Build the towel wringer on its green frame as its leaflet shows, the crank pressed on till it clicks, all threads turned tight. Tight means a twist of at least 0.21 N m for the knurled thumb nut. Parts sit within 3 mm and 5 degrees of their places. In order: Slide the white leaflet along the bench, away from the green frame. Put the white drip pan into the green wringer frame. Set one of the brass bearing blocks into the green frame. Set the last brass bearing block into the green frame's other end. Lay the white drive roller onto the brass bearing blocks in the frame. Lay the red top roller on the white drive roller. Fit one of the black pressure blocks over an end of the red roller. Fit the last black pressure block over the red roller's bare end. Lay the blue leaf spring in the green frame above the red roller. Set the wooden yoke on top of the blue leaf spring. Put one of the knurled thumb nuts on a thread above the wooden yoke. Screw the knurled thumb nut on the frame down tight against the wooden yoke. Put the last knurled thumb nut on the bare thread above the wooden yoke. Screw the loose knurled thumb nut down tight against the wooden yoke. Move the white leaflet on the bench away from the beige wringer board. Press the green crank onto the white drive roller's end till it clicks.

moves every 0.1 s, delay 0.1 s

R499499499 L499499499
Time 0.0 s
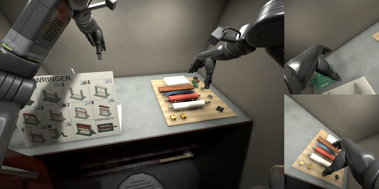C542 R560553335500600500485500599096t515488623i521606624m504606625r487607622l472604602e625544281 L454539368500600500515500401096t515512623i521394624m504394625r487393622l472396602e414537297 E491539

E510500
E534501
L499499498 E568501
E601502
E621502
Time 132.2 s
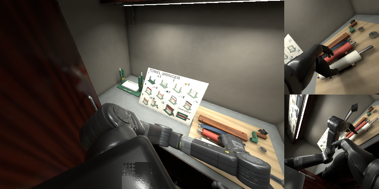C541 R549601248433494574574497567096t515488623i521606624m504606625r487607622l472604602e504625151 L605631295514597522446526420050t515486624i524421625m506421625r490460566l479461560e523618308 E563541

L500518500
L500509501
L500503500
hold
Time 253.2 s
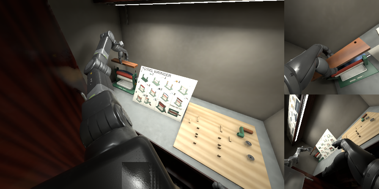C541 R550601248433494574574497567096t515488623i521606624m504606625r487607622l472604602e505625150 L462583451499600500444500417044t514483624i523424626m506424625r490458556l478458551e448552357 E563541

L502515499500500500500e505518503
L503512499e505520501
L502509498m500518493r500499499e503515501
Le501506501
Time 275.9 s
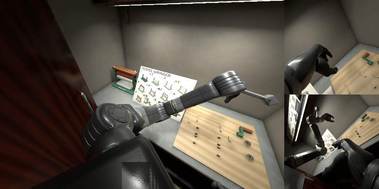C541 R549601248433494574574497567096t515488623i521606624m504606625r487607622l472604602e504625150 L613582332534592518427538443026t515482624i515425625m506457575r490460566l479461560e528602327 E563541

L527536462496498507500e515493490
L524537464495498508500e513486499
L522539465495499508500e515488495
L522539465495499509500e517495482
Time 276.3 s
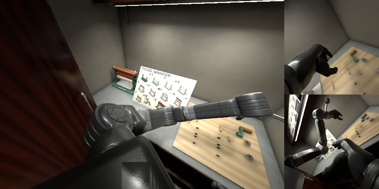C541 R549601248433494574574497567096t515488623i521606624m504606625r487607622l472604602e504625150 L623597317524596513426527439026t515482624i515425625m506457575r490460566l479461560e534599324 E563541

L523540463495499509500e519500472
L523538463495498508500
L522539463495498508500
L522539464495498508500e519494469
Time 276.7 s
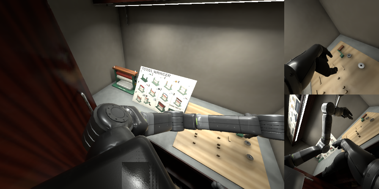C541 R549601248433494574574497567096t515488623i521606624m504606625r487607622l472604602e503625150 L632613303512599507425514436026t515482624i515425625m506457575r490460566l479461560e541599312 E563541

L521537466495499508500e520485477
L517530472496499506500e518481484
L513522480497499504500e514484488
L507511490498499502500e507491492
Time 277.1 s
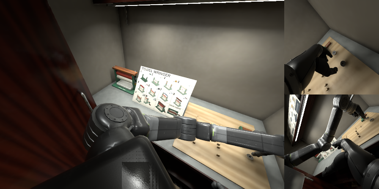C541 R549601248433494574574497567096t515488623i521606624m504606625r487607622l472604602e503625151 L639626290501600502425502434026t515482624i515425625m506457575r490460566l479461560e548592304 E563541

L502504497e503497497
hold
hold
hold
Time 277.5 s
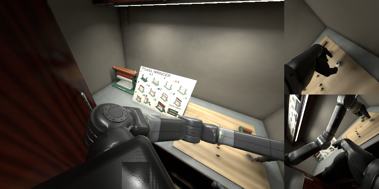C541 R549601248433494574574497567096t515488623i521606624m504606625r487607622l472604602e503625151 L640629288500600501425500433026t515482624i515425625m506457575r490460566l479461560e549592303 E563541

hold
hold
L498499502
L498499503
hold
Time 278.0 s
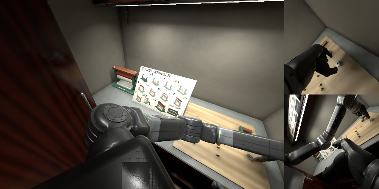C541 R549601248433494574574497567096t515488623i521606624m504606625r487607622l472604602e503625151 L640628288500600501425501433026t515482624i515425625m506457575r490460566l479461560e549592303 E563541

hold
hold
L500513500e500499503
L501525500499500500500e500497504
L501530502e500497505
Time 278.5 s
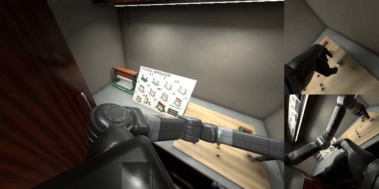C541 R549601248433494574574497567096t515488623i521606624m504606625r487607622l472604602e503624151 L640632288500600501425500434026t515482624i515425625m506457575r490460566l479461560e549591304 E563541

L501523502e500497503
L499514502e500499503
hold
hold
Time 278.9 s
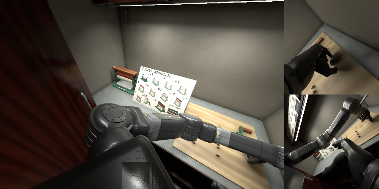C541 R549601248433494574574497567096t515488623i521606624m504606625r487607622l472604602e503625150 L640640288500600500425500433026t515482624i515425625m506457575r490460566l479461560e549591305 E563541

hold
L500499500
Lt500496500i500503500
Lt500494500i500505500
Li500505500
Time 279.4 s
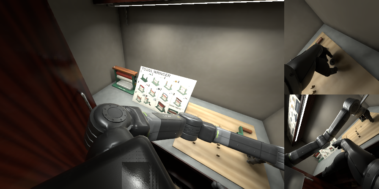C541 R549601248433494574574497567096t515488623i521606624m504606625r487607622l472604602e503625151 L640640288500600500425500433022t515479624i515427625m506457575r490460566l479461560e549591305 E563541

Lt500495500i500505500
Lt500496500i500505500
Lt500496500i500505500
Lt500496500i500505500
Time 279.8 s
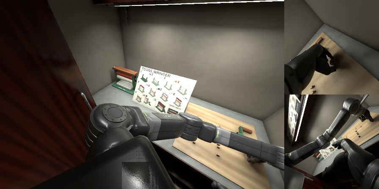C541 R549601248433494574574497567096t515488623i521606624m504606625r487607622l472604602e503625151 L640640288500600500425500433014t515473625i515433626m506457575r490460566l479461560e549591305 E563541

Lt500495500i500501500
Lt500497499i500504499m500500499
Lt500493498i501508498m500500497r500500498l500500498
Lt501489497i502513497r500500497
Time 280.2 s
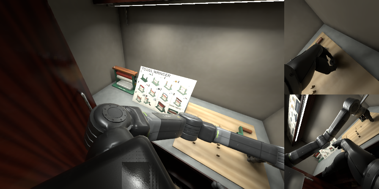C541 R549601248433494574574497567096t515488623i521606624m504606625r487607622l472604602e503625151 L640640288500600500425500433012t515472624i515434626m506457574r490460566l479461559e549591305 E563541

Li502512497m500500497l501500497
Lt501488497i502512497m500500497r500500497
Lm500500497r500500497l501499497
L499497501m500500497
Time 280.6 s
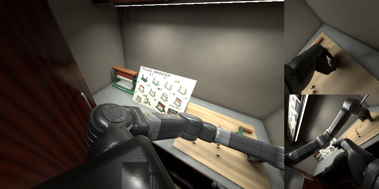C541 R549601248433494574574497567096t515488623i521606624m504606625r487607622l472604602e503625150 L640640288500600500425500433011t515472624i516435625m507456570r490460562l479460556e549591305 E563541

L500485501m500500497r500500497l500500498e503489507
L500472501m500500497l500500498e506478513
L500466501e508473514
L499472500m500500497r500499497l500499498e506477510
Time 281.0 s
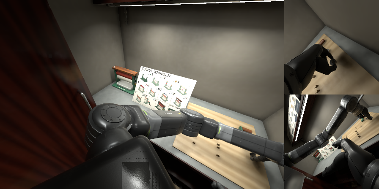C541 R549601248433494574574497567096t515488623i521606624m504606625r487607622l472604602e503625150 L640632288500600500425500433011t515472624i516435625m507456566r490460559l479460553e551584309 E563541

L499482501e504486506
hold
Lm500499498r500499499l500499499
hold
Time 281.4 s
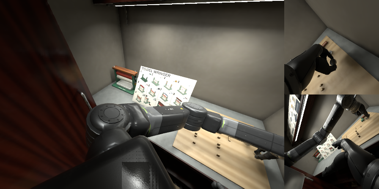C541 R549601248433494574574497567096t515488623i521606624m504606625r487607622l472604602e503625150 L640627288500600500425500433011t515472624i516435625m507456564r490459557l478459552e551581311 E563541

hold
Lm500499500r499499499e500504497
L500499500e498512493
Le496519489
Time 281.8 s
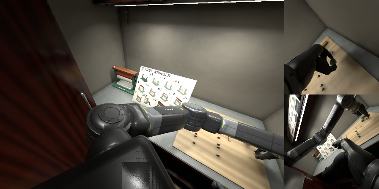C541 R549601248433494574574497567096t515488623i521606624m504606625r487607622l472604602e503625150 L640627288500600500425500433012t515472624i516435625m507455563r490458556l478458551e551583309 E563541

Le496521486
Le495520485
Le496519483
Le496517484
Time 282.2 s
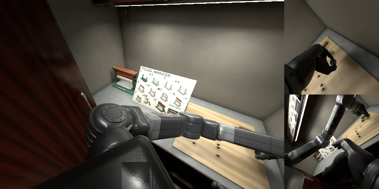C541 R549601248433494574574497567096t515488623i521606624m504606625r487607622l472604602e503625150 L640627288500600499425500433012t515472624i516435625m507455563r490458556l478458551e549591304 E563541

hold
L499499501
hold
hold
L499498502500499499500
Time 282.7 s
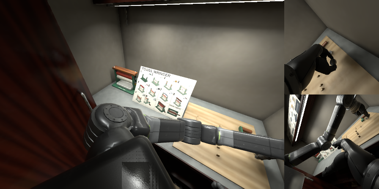C541 R549601248433494574574497567096t515488623i521606624m504606625r487607622l472604602e503625151 L640627288500600500425500433012t515472624i516435625m507455563r490458556l478458551e549593301 E563541

L499489509500496496500e499497510
L498478517499492492500e498492522
L497468524499488489500e496488529
L495464527498486487500
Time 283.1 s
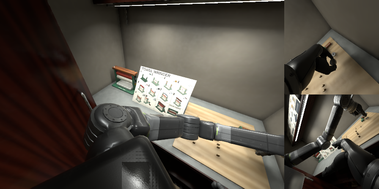C541 R549601248433494574574497567096t515488623i521606624m504606625r487607622l472604602e503625151 L640620294509600499432506427012t515472624i516435625m507455563r490458556l478458551e548591309 E563541

L496462529498485486500
L496461529498485486500
L496462528499485486500
L496462528499485486500
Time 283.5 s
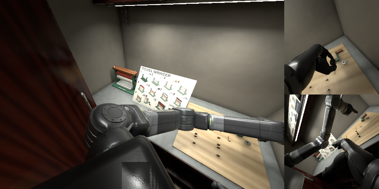C541 R549601248433494574574497567096t515488623i521606624m504606625r487607622l472604602e503625150 L639605305529596501451515414012t515472624i516435625m507455563r490458556l478458551e546589315 E563541

L497462528499485486500
L497462528499485486500t502488497r500499500e499490511
L496462528499485486500
L495462529499485486500
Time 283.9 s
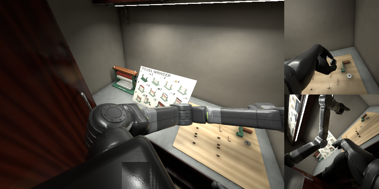C541 R549601248433494574574497567096t515488623i521606624m504606625r487607622l472604602e503625150 L639590316546589507473521406012t516472624i516435625m507455563r490457556l478458551e545586320 E563541

L491463530498484487500
L486464533498483488500
L478468536499483489500
L471471538499483491500e491494518
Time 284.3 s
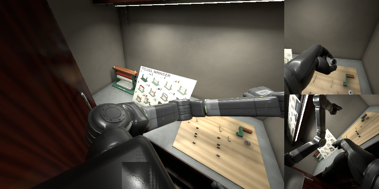C541 R549601248433494574574497567096t515488623i521606624m504606625r487607622l472604602e503624150 L634576329558580517498521402012t516472624i516435625m507455563r490457556l478458551e544584323 E563541

L463477538498484494500
L458482537498485497500
L456489535498487500500e485507514
L456491532498488502500e493524492
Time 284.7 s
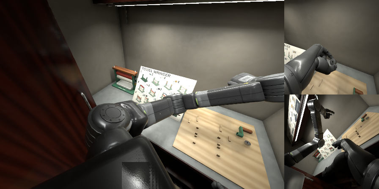C541 R549601248433494574574497567096t515488623i521606624m504606625r487607622l472604602e504624150 L619568344558577527520518404012t516472624i516435625m507455563r490457556l478458551e538584331 E563541

L454495531497489503500e501538470
L451499531497489504500e504537463
L450500533497489505500e502526471
L450499533498488505500e501516480
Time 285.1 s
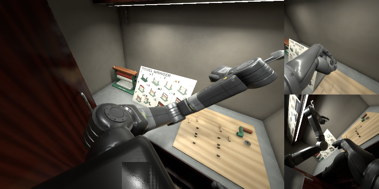C541 R549601248433494574574497567096t515488623i521606624m504606625r487607622l472604602e504625150 L600567357551581531533515407012t516472624i516435625m507455563r490457556l478458551e538596320 E563541

L450499533498488504500e500510488
L451499532498489504500e499506495
L451498533497489504500e498502501
L451498533497489505500e497500505
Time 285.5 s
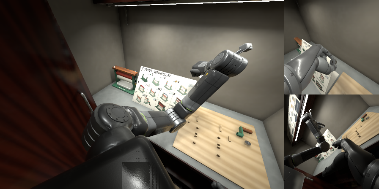C541 R549601248433494574574497567096t515488623i521606624m504606625r487607622l472604602e504624150 L580566370542584535546513412012t516472624i516435625m507455563r490457556l478458551e538599318 E563541

L451497533498489505500e495498510
L451497532498489505500e493498513
L451497532498489504500e493496514
L451497532497489504500e492495517
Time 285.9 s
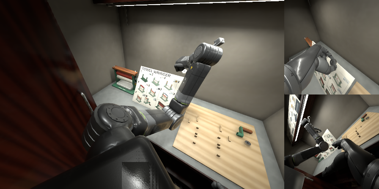C541 R549601248433494574574497567096t515488623i521606624m504606625r487607622l472604602e504624150 L560566383532587537558513419012t516472624i516435625m507455563r490457556l478458551e536598322 E563541

L451497533497489504500
L451497533497489504500e488493521
L451497533498489504500e495491513
L452497532498489503500e501489508
